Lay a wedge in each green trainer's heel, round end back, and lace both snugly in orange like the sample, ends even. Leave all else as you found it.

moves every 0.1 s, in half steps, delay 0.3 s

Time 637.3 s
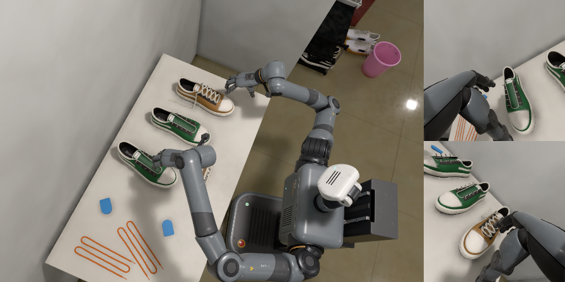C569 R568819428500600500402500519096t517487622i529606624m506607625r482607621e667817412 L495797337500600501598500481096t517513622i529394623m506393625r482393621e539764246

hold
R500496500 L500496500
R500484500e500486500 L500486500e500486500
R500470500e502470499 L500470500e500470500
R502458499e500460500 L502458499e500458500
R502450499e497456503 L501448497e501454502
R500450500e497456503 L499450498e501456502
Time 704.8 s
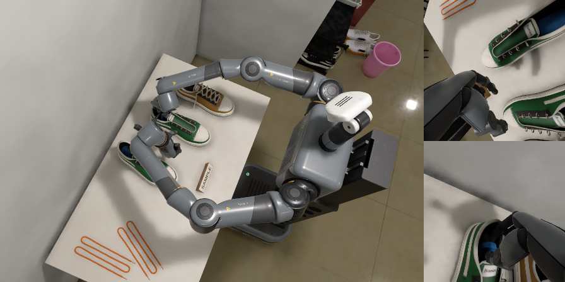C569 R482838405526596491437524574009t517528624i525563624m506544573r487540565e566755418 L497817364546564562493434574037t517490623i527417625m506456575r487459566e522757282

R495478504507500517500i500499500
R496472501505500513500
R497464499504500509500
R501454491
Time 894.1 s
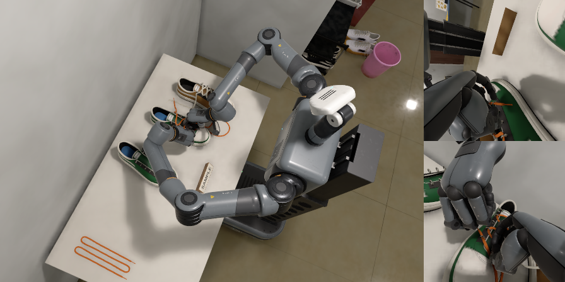C569 R514844392487599489406491532000t517540607i524550608m506545564r486542556e590772463 L506839380504578563409476535004t517468607i525439609m506456575r487460567e511760288

L501518513
L501514513
L501510508
L501504504
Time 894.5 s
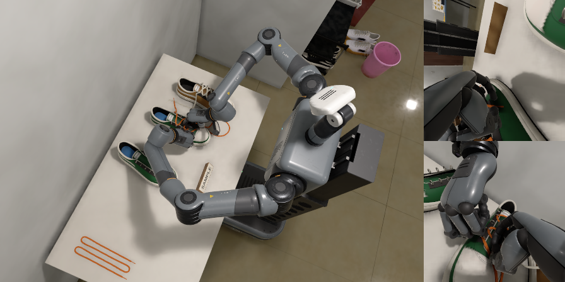C569 R514844392487599489406491532000t517540607i524550608m506545564r486542556e590772463 L506844382504577563410476536004t517468607i525439609m506456575r487460567e511764291

hold
hold
L501502502t500494500i499505500
hold
hold
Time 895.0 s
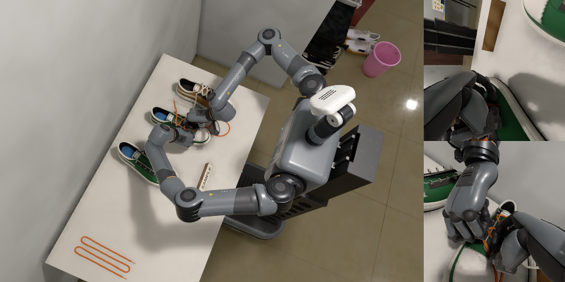C569 R514844392487599489406491532000t517540607i524550608m506545564r486542556e590772463 L506845383504577563410475535004t517468607i525439609m506456575r487460567e511765292

Lt500497500i499505500
Lt500498500i499505500
Lt500497500
Lt501497500i500503500
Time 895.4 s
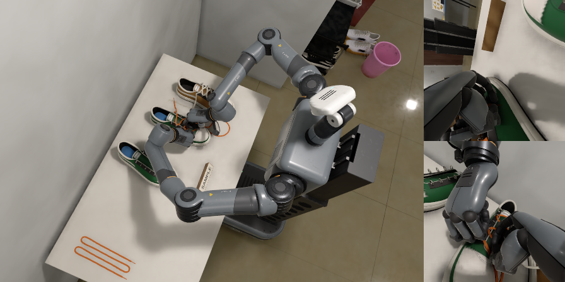C569 R514844392487599489406491532000t517540607i524550608m506545564r486542556e590772463 L506845383504577563410475536000t517462607i525445609m506456575r487460567e511765292

Lt501500500i500501500
Lt501498499i500503499m500500499r500499498
L500492496t501497498i500504498m500500497r500500497
L500484489
L499486492m500500497r500500497
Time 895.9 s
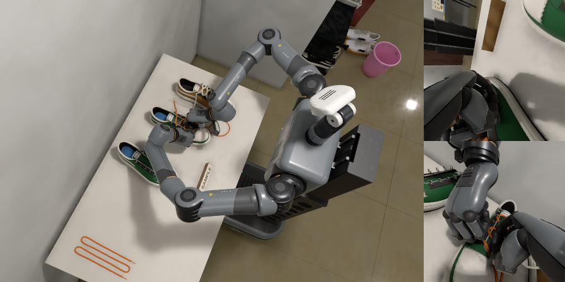C569 R514844392487599489406491532000t517540607i524550608m506545564r486542556e590772463 L506845383504577563410475535000t517461608i524449609m506456574r487460566e511765292

Lt500498499i500502499m500500497r500500497
Lm500500497
L500500500r500499498
hold
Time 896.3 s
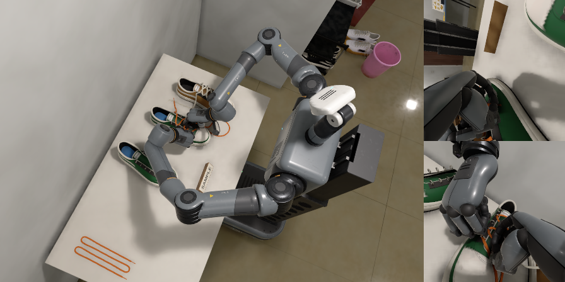C569 R514844392487599489406491532000t517540607i524550608m506545564r486542556e590772463 L506843382504577563410475535000t517461608i524449609m506456571r487460563e511763290

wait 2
R502496499
R504482500498502501500
R510466503496504501500 L499498498501500502500
R516466502490510502500 L497490493505506509500
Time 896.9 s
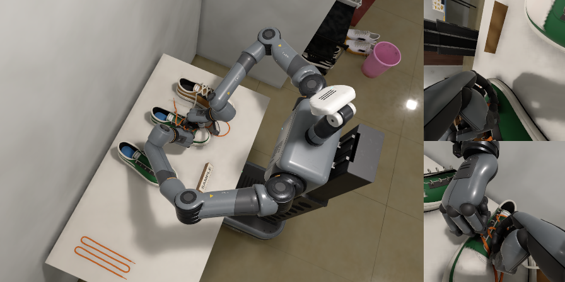C569 R514844392487599489406491532000t517540607i524550608m506545564r486542556e590772463 L506843382504577563410475535000t517461608i524449609m506456569r487459561e511763290

R523474498482518503500 L494482490512516515500e503478480
R526480494474526504500 L491482488522526524500
R528484494467532504500 L488484492528532532500
R529486493467534504500t501501499i500498499m500499501r500500501 L487482494531536535500
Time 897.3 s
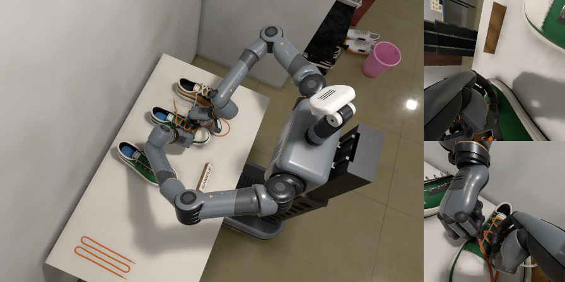C569 R517837392485598484408492538000t517540607i524550608m506545564r486542556e594769465 L505842381503575566412471538000t517461608i524449609m506456569r487459561e511761288

R528488494469530503500i500499499m500499502r500499503 L486480497531536535500t501497499
R518492495482518503500m500499503 L487480499531536535500t501497498i500503498m500500499
R507498497494506500500m500500503r500499503 L488476502532536537500r500500499
Rm500500503 L490476506532536537500t500498499i500502499
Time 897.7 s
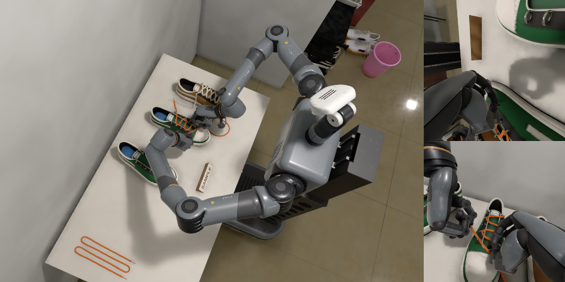C569 R523833390475590465421502561000t517540607i524550608m506545564r487542557e601772467 L502837380505559581437439548000t517461608i524449609m506456569r487459561e513759280

Rr500500502 L492476507532536537500
L494474511532536537500m500500501r500500501
Rt500501500 L496476512531536535500
L497476514531536535500
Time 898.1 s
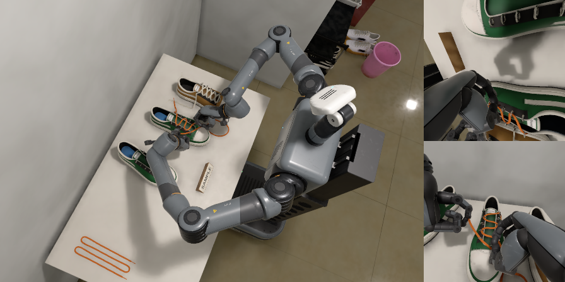C569 R524833390474589463423504563000t517540607i524551608m506544568r487541560e601773467 L500832381513543589466417545000t517461608i524449609m506456568r487459560e515759273

L498476518532538537500
L498478518532538537500
Rt501501499 L501480519532536537500e508526488
L502480521533536536500e508530493
